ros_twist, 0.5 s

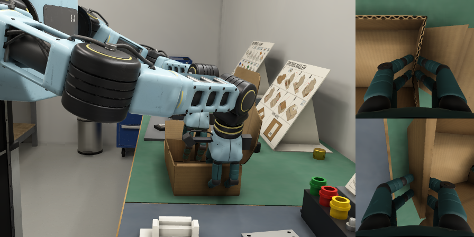R 490 -53 36, -6 32 -95, -20 92 32, 4, tips 19 -8 127, 19 12 129, -19 11 129, -19 -8 127. L 418 155 25, -8 -2 -100, -20 98 0, 1, tips 16 7 130, 19 -10 131, -19 -10 131, -19 8 130. Base. Camera 458 -860 357, -8 97 -22, 99 9 4

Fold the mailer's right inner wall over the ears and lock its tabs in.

right_twist: {linear: {x: 0.002, y: 0.001, z: -0.001}, angular: {x: 0.00, y: 0.00, z: 0.00}}
right_gripper: {position: 0.000}
right_thumb: {thumb_x: 0.000, thumb_y: 0.000, thumb_z: 0.000}
right_index: {index_x: 0.000, index_y: 0.000, index_z: 0.000}
right_middle: {middle_x: 0.000, middle_y: 0.000, middle_z: 0.000}
right_ring: {ring_x: 0.000, ring_y: 0.000, ring_z: 0.000}
left_twist: {linear: {x: -0.001, y: 0.001, z: 0.056}, angular: {x: 0.00, y: 0.00, z: 0.00}}
left_gripper: {position: 0.042}
left_thumb: {thumb_x: 0.004, thumb_y: 0.035, thumb_z: 0.002}
left_index: {index_x: 0.000, index_y: -0.033, index_z: 0.001}
left_middle: {middle_x: 0.000, middle_y: -0.031, middle_z: 0.001}
left_ring: {ring_x: 0.000, ring_y: 0.036, ring_z: 0.002}
cmd_vel: {linear: {x: 0.000, y: 0.000}, angular: {z: 0.000}}
